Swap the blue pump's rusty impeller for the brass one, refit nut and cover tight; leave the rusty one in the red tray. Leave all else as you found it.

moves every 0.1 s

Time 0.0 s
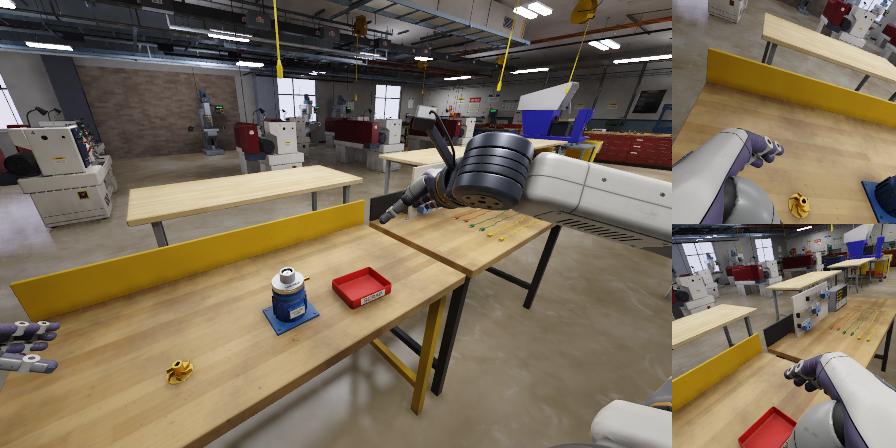C524 R530545370445568549555485582096t515488623i521606624m504606625r487607622l472604602e617539297 L390584319561558554573486433096t515512623i521394624m504394625r487393622l472396602e397620230

hold
R500498500 L500498500
R500494500e500494500 L500494500e500494500
R500489500e500488500 L500488500e500488500
R500483500e500482500 L500483500e501482499
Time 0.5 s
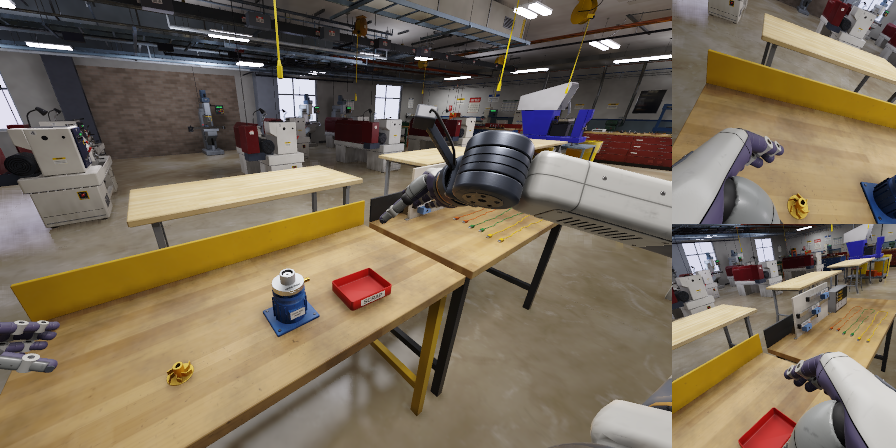C524 R530545370445568549555485582096t515488623i521606624m504606625r487607622l472604602e618539297 L390584319561558554573486433096t515512623i521394624m504394625r487393622l472396602e397620230

R500478500e500478500 L500478500e500478500
R500473500e499476500 L500473500e499475501
R500471500e499475500 L500472500e498474502
R500474500e500477500 L500475500e499476501
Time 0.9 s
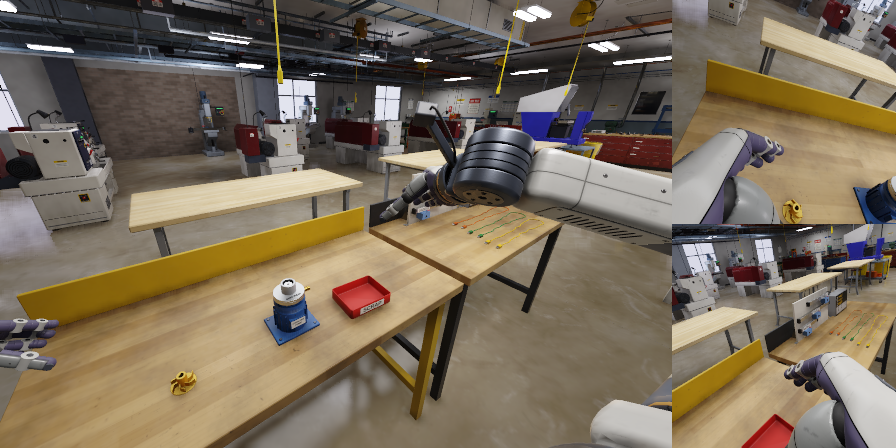C524 R530544370445568549555485582096t515488623i521606624m504606625r487607622l472604602e617539297 L390583319560558554573486433096t515512623i521394624m504394625r487393622l472396602e397619231

R500478500e500478500 L500478500e500478500
R500478500e500478500 L500478500e500478500
R500478500e500478500 L500478500e500478500
R500478500e500478500 L500478500e500478500
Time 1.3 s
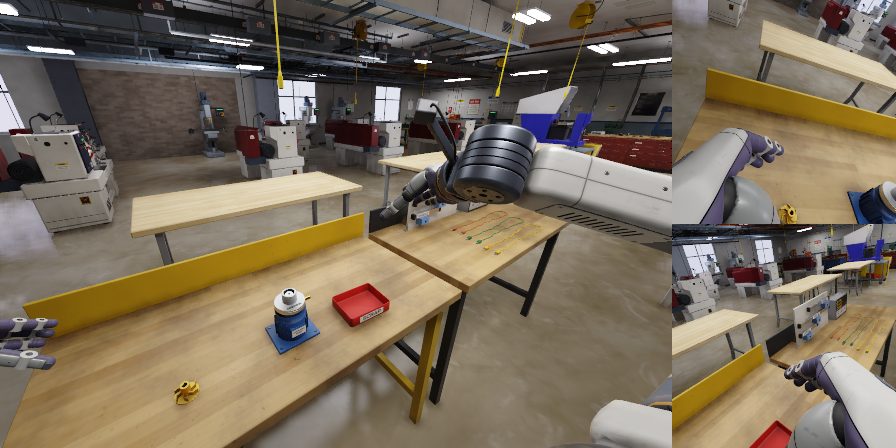C524 R530543370445568549555485582096t515488623i521606624m504606625r487607622l472604602e617537297 L390583319560559554573486433096t515512623i521394624m504394625r487393622l472396602e397618231

R500479500e500478500 L500479500e501478500
R500478500e500478500 L500478500e501478500
R500478500e500478500 L500477500e500478500
R500477500e500478500 L500477500e499477500
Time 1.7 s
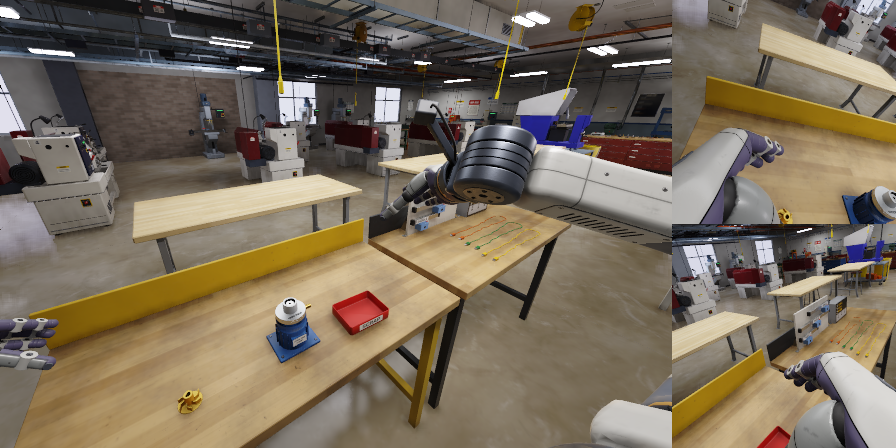C524 R530543370445568549555485582096t515488623i521606624m504606625r487607622l472604602e617539297 L390583319561558554573486433096t515512623i521394624m504394625r487393622l472396602e397619231

R500478500e500478500 L500478500e500478500
R500478500e500478500 L500479500e500478499
R500478500e500478500 L500478500e500478499
R500479500e500478500 L500479500e500479499
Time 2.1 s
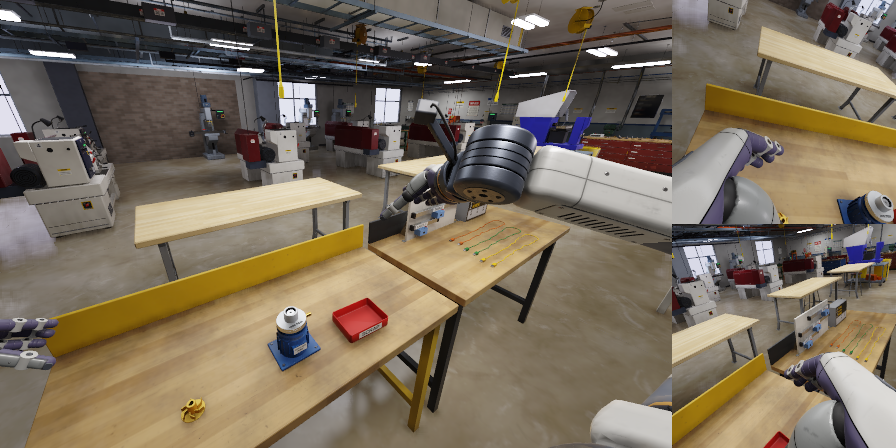C524 R530543370445568549555485582096t515488623i521606624m504606625r487607622l472604602e617539297 L390583319560558554573486433096t515512623i521394624m504394625r487393622l472396602e397619231

R500478500e500478500 L500478500e500478500
R500478500e500478500 L500478500e501478500
R500481500e500478500 L500481500e502480499
R500486500e501481499 L500486500e503483497
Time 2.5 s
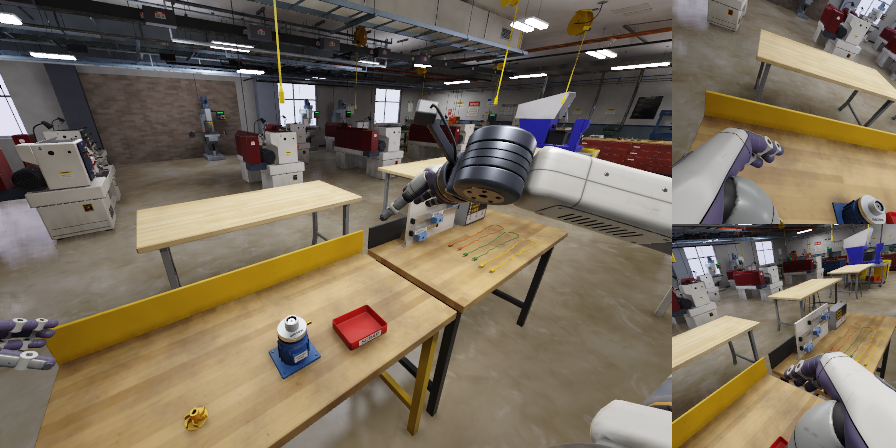C524 R530544370445568549555485582096t515488623i521606624m504606625r487607622l472604602e617539297 L390583319561558554573486433096t515512623i521394624m504394625r487393622l472396602e397619231

R500492500e501488499 L500492500
hold
hold
hold
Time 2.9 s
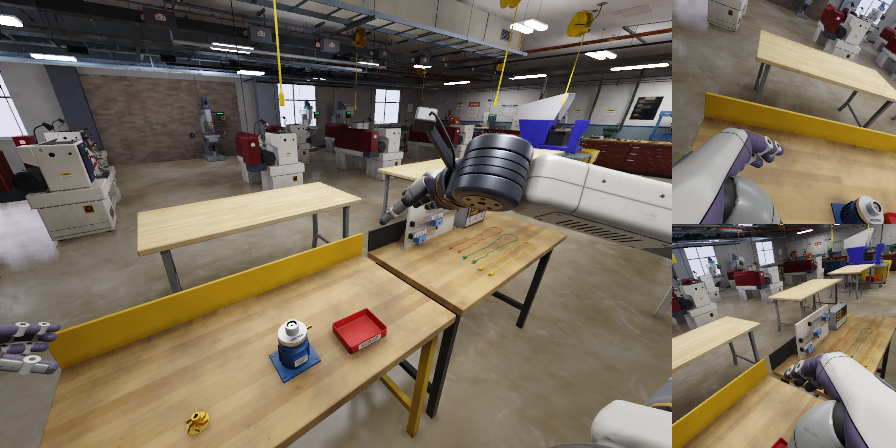C524 R530546370445568549555485582096t515488623i521606624m504606625r487607622l472604602e617539297 L390585319561558554573486433096t515512623i521394624m504394625r487393622l472396602e397620230

hold
hold
B500500501
B500502509
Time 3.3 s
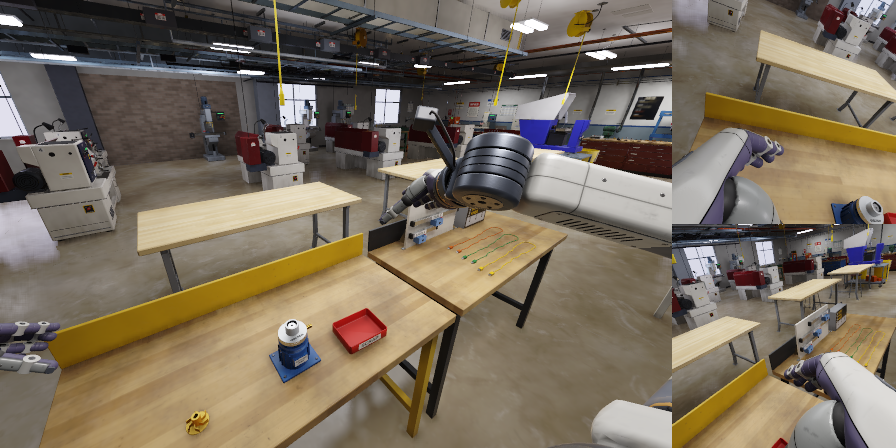C524 R530545370445568549555485582096t515488623i521606624m504606625r487607622l472604602e617539297 L390585319561558554573486433096t515512623i521394624m504394625r487393622l472396602e397620230

B500504525
B500507542
B500509555
B501511564
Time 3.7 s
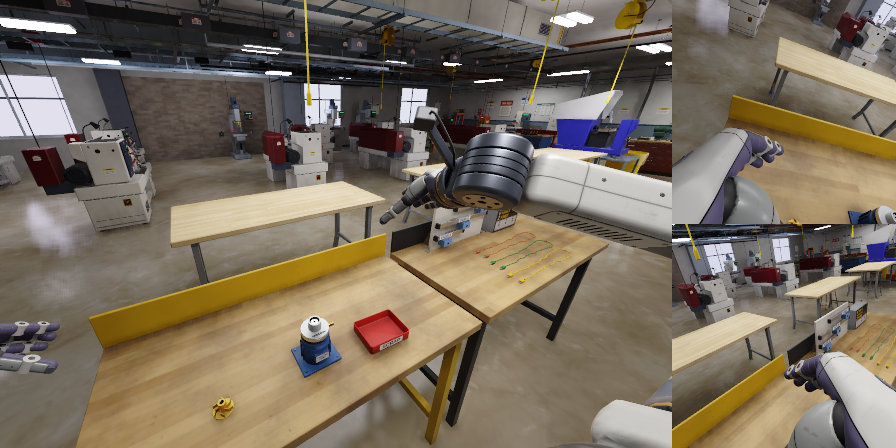C525 R530546370445568549555485582096t515488623i521606624m504606625r487607622l472604602e617539296 L390584319560559554573486433096t515512623i521394624m504394625r487393622l472396602e397620230

R497499498 B502512567
B502511565
B501509555
B501507542
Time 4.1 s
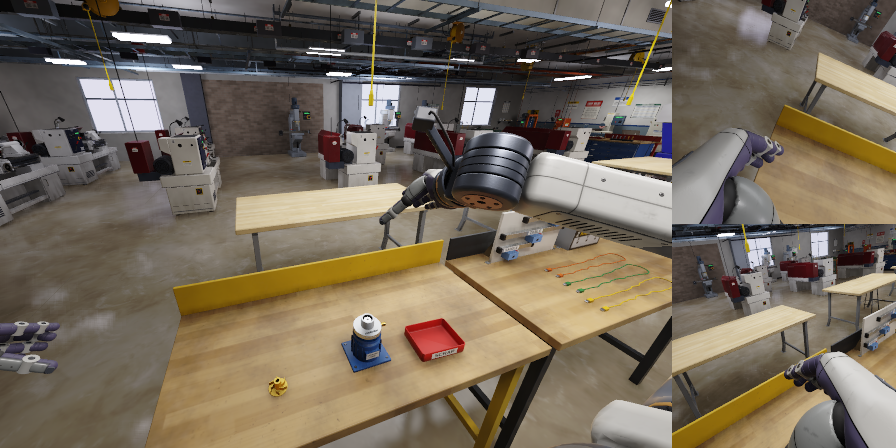C524 R530545370446568549555485582096t515488623i521606624m504606625r487607622l472604602e618539297 L390585319561558554573486433096t515512623i521394624m504394625r487393622l472396602e398620230

B502504526
hold
hold
hold
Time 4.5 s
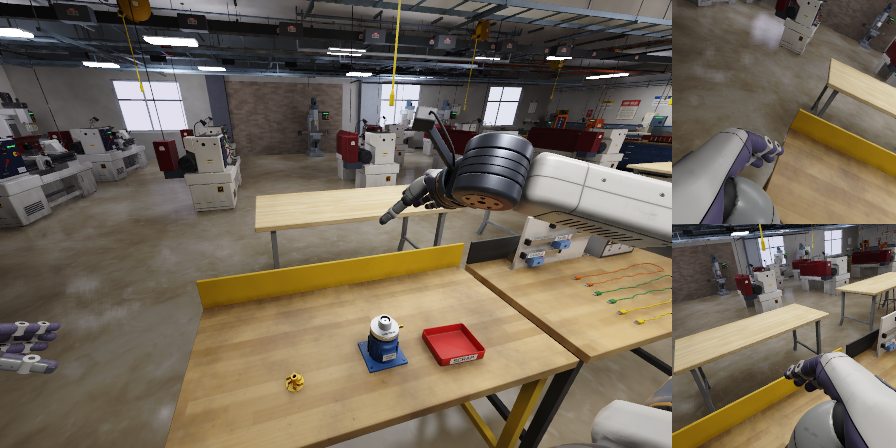C524 R530545370446568549555485582096t515488623i521606624m504606625r487607622l472604602e618539297 L390585319561558554573486433096t515512623i521394624m504394625r487393622l472396602e398620230

hold
hold
hold
hold
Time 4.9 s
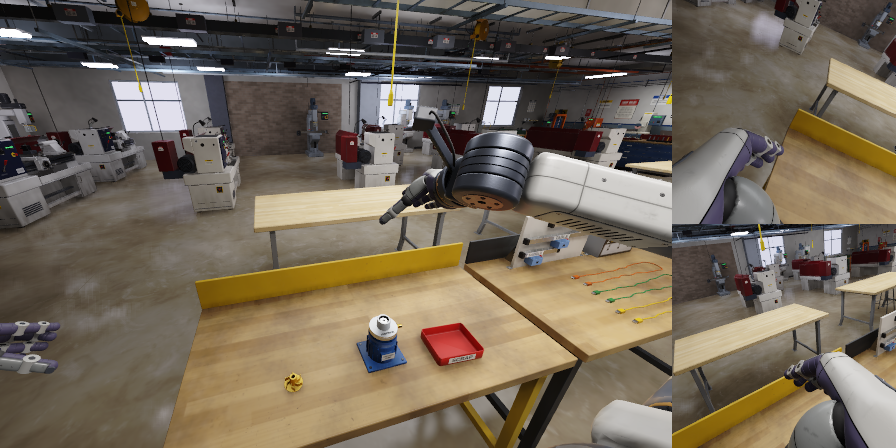C524 R530545370445568549555485582096t515488623i521606624m504606625r487607622l472604602e618539297 L390584319561558554573486433096t515512623i521394624m504394625r487393622l472396602e397620230

hold
hold
hold
hold
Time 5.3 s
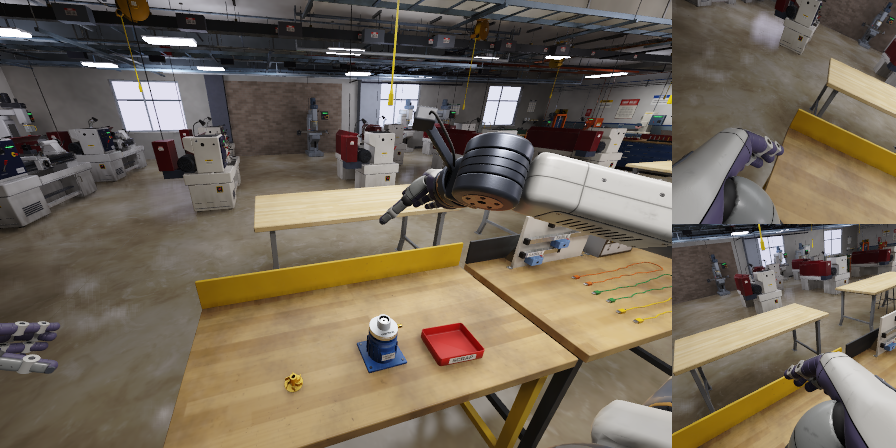C524 R530545370445568549555485582096t515488623i521606624m504606625r487607622l472604602e617539297 L390584319561559554573486433096t515512623i521394624m504394625r487393622l472396602e397620230

hold
Rr500497501
Ri501500500m501500500r500476499l501488505
Ri502500500m502500500r501442481l505457504
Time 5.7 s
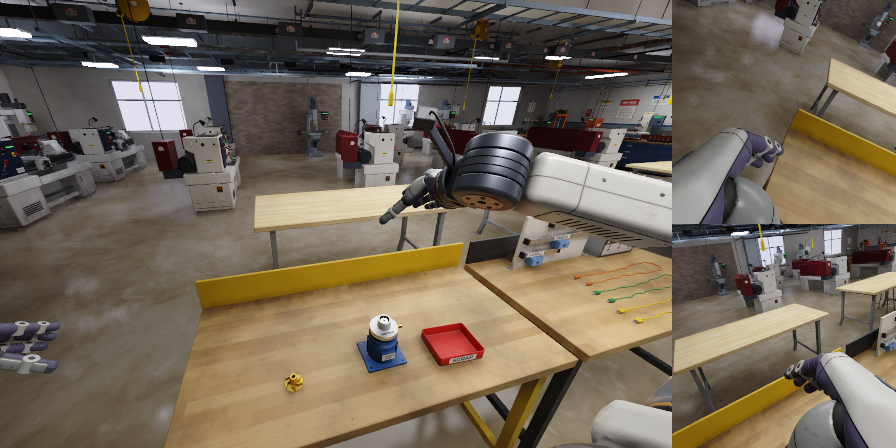C524 R530545370445568549555485582096t515488623i521606624m504606625r487605622l472604602e618539297 L390585319561558554573486433096t515512623i521394624m504394625r487393622l472396602e397620230

Rr502440455l507437481
Ri502500500r502462451l505450456
Rr501488467l503477458
Rr501499488
